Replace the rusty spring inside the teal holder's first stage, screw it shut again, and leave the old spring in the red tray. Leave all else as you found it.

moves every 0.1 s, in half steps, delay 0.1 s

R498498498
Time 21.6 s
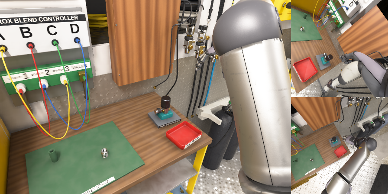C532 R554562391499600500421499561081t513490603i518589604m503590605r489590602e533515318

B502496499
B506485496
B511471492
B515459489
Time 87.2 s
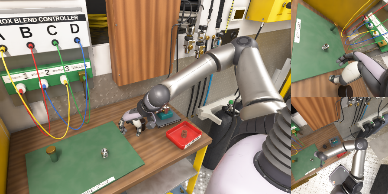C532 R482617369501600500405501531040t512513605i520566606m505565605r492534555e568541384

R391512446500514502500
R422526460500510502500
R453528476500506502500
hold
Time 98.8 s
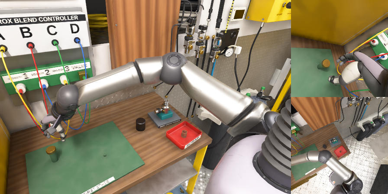C532 R422610357500600499407501537045t513511604i520568606m505568605r492534555e514550362

R486520491502498502500
hold
hold
hold
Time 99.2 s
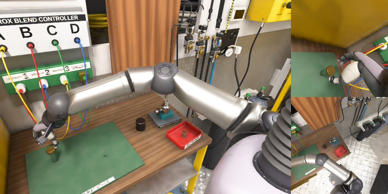C532 R416614353500600500406500534045t513511604i520568606m505568605r492534555e510554358

hold
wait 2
R502512498
R502526498t500505500i500496500m500496500
R502536496i500495500m500495500
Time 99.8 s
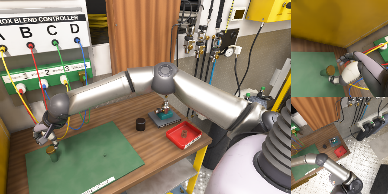C532 R416615353500600500406500534045t513511604i520568606m505568605r492534555e510554358

R500534496t500505500
R500524498t500504500i500494500m500495500
Rt500504500i500494500m500495500
Rt500504500i500494500
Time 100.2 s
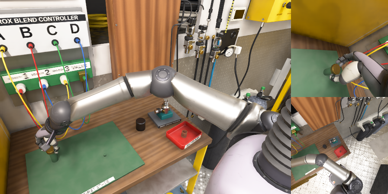C532 R416621353500600500406500534034t513516605i520563606m505563605r492534555e509556358

Rt500504500i500493500m500495500
Rt500504500i500493500m500495500
Rt500499500i500499499
Rt500502500i499497499m501500500
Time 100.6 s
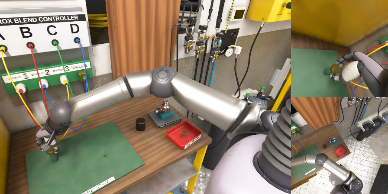C532 R416621353500600500406500534026t513518605i520557606m505557605r492534555e509557358

Rt500507498i499495498m500499499
Rt501512498i499493499m500497499r500500498
Rt501514497i499492498m499495498
Rt501512497r500500497
Rt501512497
Rr500500498
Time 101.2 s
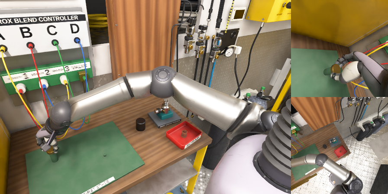C532 R416621353500600500406500534024t512520604i520556606m505557605r492534553e509557358

Rr500500498
R502488498
R502466498r500500498
R500444498
R500430498r500500498e510476503
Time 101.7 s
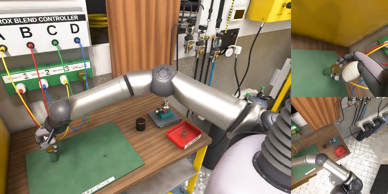C532 R416618353500600500406500534023t512520604i520556606m505556605r492534550e510556358

R514426505500502500500
R535428520500504500500
R562438537500508500500t502512497r500501499
R587454553500512500500
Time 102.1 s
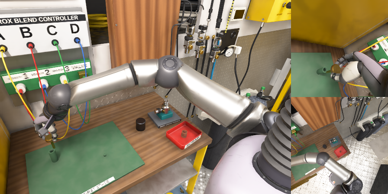C532 R419606355500600500406500535023t512520604i520556606m505556605r492534548e513550360

R603468563500514500500e591448563
R611478568498516500500e599458563
R615484568498516500500r499501499e603466557
R615486568500516498500e606472549
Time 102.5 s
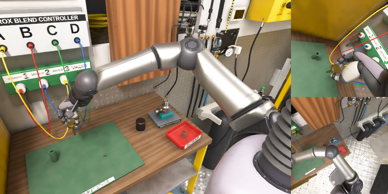C532 R434601364499600500409499542023t513520604i520556606m505556605r492535548e527540370

R615486568500516498500e608478544
R615486568500516498500e610486538
R615486568500516498500e612494534
R613486568500516498500
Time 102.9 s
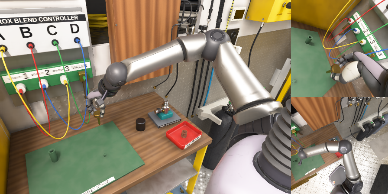C532 R454599376499600500414499550023t513520604i520556606m505556605r491536547e546536378

R613486570500516498500
R613486568500516498500
R613486568500516498500e617526514
R611486566500516500500
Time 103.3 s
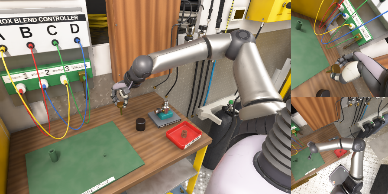C532 R476596390500600500419500559023t513520604i520556606m505556605r491536547e566536382

R611486568500516498500
R611486568500516498500
R613484568500516498500
R613484568500516498500
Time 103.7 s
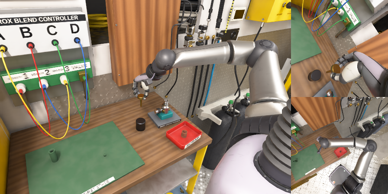C532 R493595401500600500425500566023t513520604i520556606m505556605r491536547e586543382

R611488568500516498500
R605492565500514498500e575592486
R591500555500512498500e559592487
R568512542500510498500
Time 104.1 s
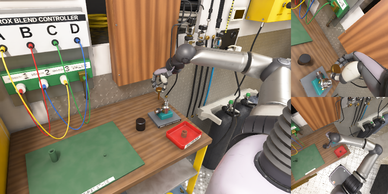C532 R514592413499600500432500573023t513520604i520556606m505556605r491536547e602556380

R543516526
hold
R506504504
R500500500
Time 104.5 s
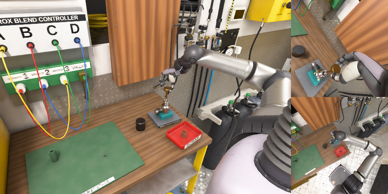C532 R522595418500600500434500575023t513520604i520556606m505556605r491536547e607566378

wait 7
R498498498
hold
hold
R498512496
R496524496
R498536496
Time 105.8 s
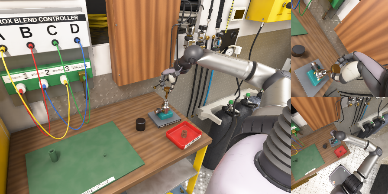C532 R522595418500600500434500575023t513520604i520556606m505556605r491536547e607566378

R498538498
R500540498
R498540498
R498538498t500512497
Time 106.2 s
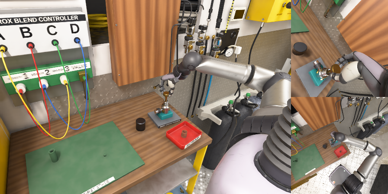C532 R521602418500600500434501575023t513520604i520556606m505556605r491536547e608568378

R498536498
R500526498
hold
hold
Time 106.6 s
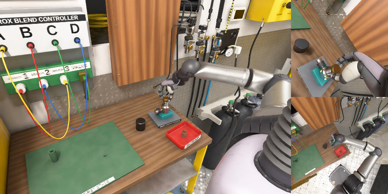C532 R521608418500600500434501575023t512520604i520556606m505556605r491536547e608569378

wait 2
Rt501506499i499496499m500498499
Rt500499500i500499500m500499500
Rt500498500i500502500m500502500
Rt500498500i500503500m500503500
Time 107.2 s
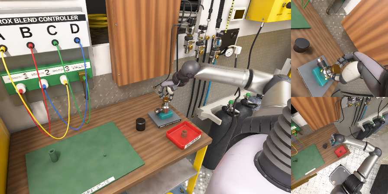C532 R521609418500600500434500575025t512519604i520556606m505557605r491536547e608570378

Rt500497500i500504500m500504500
R498498498t500493500i500510500m500508500r500499502
Rt501493500i500510500m500508500r500499504
Rt501495500m500507500r501498505
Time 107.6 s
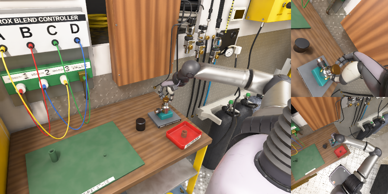C532 R521609418500600500434500575031t511516604i520559606m505560605r491536547e608570378

Rr501499505
Ri500501500r500499505
hold
Rr500500502
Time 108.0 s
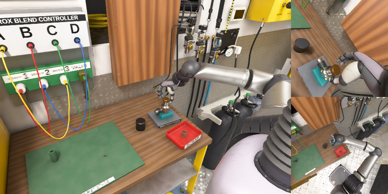C532 R521609418500600500434500575045t512511604i520568606m505568605r492534553e608570378

R498488498
R498468498
R481454487500498500500t500494500i500506499m501506500
R451454469502492500500
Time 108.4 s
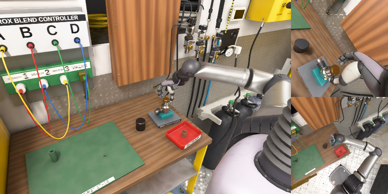C532 R521608418500600500434501575045t512510604i520568606m505568605r492534555e608569378

R424468450500488500500i500505500
R407488437500484500500m500502500
R401510435500482502500
R403534435500482502500
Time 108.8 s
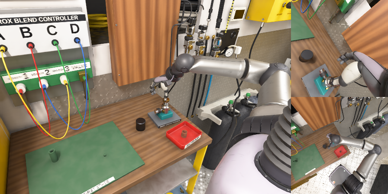C532 R511601411500600500430500572057t512505604i520574605m506574605r492534555e601559381

R417556444500484502500
R434578455500488500500
R457582470500492500500
R479574483
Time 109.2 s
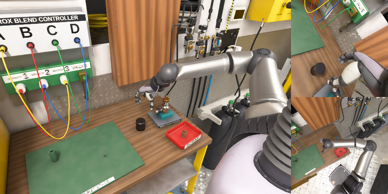C532 R496609402500600500424500565057t512504604i520574606m505574605r492534555e588550385

R492550492
R498526496
hold
hold
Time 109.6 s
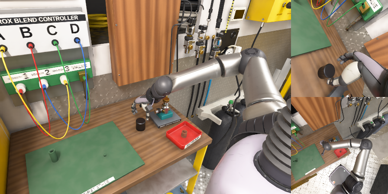C532 R493620400500600500423500563057t512504604i520574606m505574605r492534555e583551386

hold
R500500498
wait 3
R498510496
R498522494
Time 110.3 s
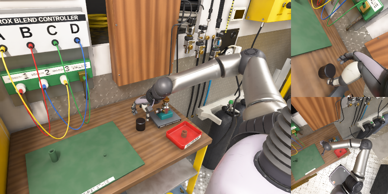C532 R493620400500600500423500563057t512504604i520574606m505574605r492534555e583551386

R498534494
R500536496t500505500i500497500m500496500
R500536498i500496500m500495500
R500532498t500505500i500496500
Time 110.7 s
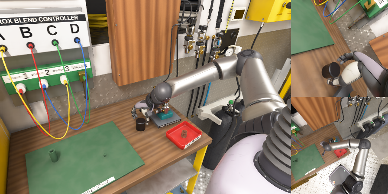C532 R493625399500600500423500563056t512505604i520574606m505573605r492534555e581552387

R500522498t500505500i500496500m500495500
Rt500504500i500495500m500495500
Rt500504500i500495500m500495500
Rt500504500i500495500m500501500
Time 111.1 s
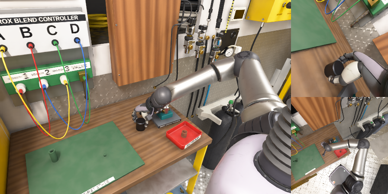C532 R493630399500600500423500563044t512511604i520569606m505567605r492534555e580554388

Rt500504500i500495500m500502500
Rt501500500i500499500m500499500
Rt501508499i499496499m500494499r500500499
Rt501516497i499492498m500490498r500500498
Rt501522495i499489498m500489497
